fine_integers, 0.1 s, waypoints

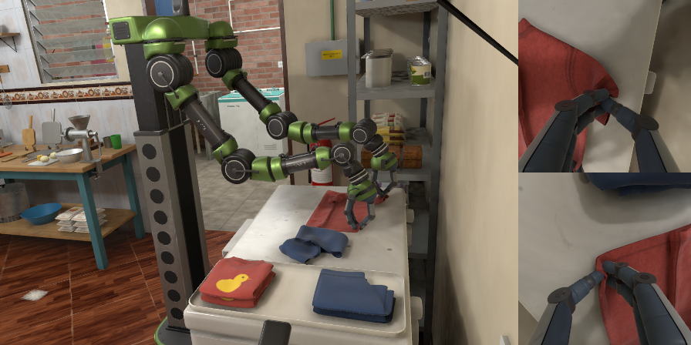R 669 -202 19, -12 2 -99, -97 21 12, 0, tips 0 -8 146, 12 5 147, -12 6 148. L 738 14 47, -2 0 -100, 100 -6 -2, 0, tips 0 3 144, 12 -3 147, -12 -3 146. Base. Camera 788 -1410 598, -32 90 -30, 95 31 -9
66933,-20209,1876,19132,-23825,-1335,0,0,-801,14590,1151,473,14711,-1151,582,14777,73845,1352,4736,-22756,-21412,188,0,0,330,14447,1151,-283,14677,-1152,-271,14622,0,0,0

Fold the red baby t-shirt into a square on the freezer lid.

66954,-20210,1822,19192,-23914,-1140,0,0,2022,12847,1151,-1761,13449,-1151,-1834,13451,73708,1353,4933,-22731,-21395,201,0,0,-2184,12847,1151,1904,13463,-1152,1800,13437,6,-1,0
